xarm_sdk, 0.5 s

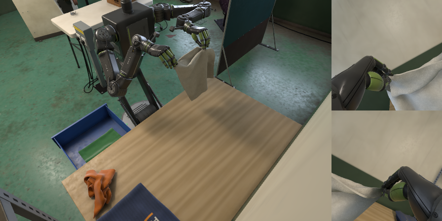R 520 -99 1227, 72 16 -68, 69 -1 72, 0, tips 15 40 125, 22 53 127, 5 52 126, -13 47 122, -28 49 109. L 519 134 1214, 72 -16 -68, -68 0 -73, 0, tips 15 -44 123, 26 -54 126, 5 -45 123, -12 -47 122, -28 -49 109. Base. Camera 1123 -691 1849, -50 43 -76, 69 72 -5
right.set_servo_cartesian([519.6, -99.0, 1227.4, 133.3, -6.6, 96.1])
right.set_gripper_position(0)
right.move_thumb(15.0, 39.6, 124.9)
right.move_index(21.6, 53.3, 126.5)
right.move_middle(5.4, 52.1, 125.7)
right.move_ring(-12.9, 47.3, 122.1)
right.move_little(-28.1, 48.9, 109.0)
left.set_servo_cartesian([518.7, 133.8, 1213.9, -132.8, -6.3, -96.6])
left.set_gripper_position(0)
left.move_thumb(15.3, -44.2, 122.8)
left.move_index(26.1, -54.0, 126.2)
left.move_middle(4.7, -45.4, 123.4)
left.move_ring(-12.1, -46.8, 121.9)
left.move_little(-27.6, -48.9, 108.7)
base.move(0.0, 0.0, 0.0)

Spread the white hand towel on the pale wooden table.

right.set_servo_cartesian([501.2, -99.1, 1222.4, 136.9, -6.9, 95.7])
right.move_thumb(19.2, 75.1, 106.5)
right.move_index(18.8, 30.4, 116.1)
right.move_middle(5.1, 41.8, 120.4)
right.move_ring(-12.9, 47.2, 122.1)
right.move_little(-28.0, 48.8, 109.0)
left.set_servo_cartesian([500.3, 122.1, 1174.0, -136.6, -6.5, -96.2])
left.move_thumb(19.3, -71.4, 107.3)
left.move_index(19.3, -35.8, 116.9)
left.move_middle(5.0, -40.4, 119.7)
left.move_ring(-12.1, -47.5, 121.9)
left.move_little(-27.7, -49.3, 108.7)
base.move(0.2, -0.1, 0.0)
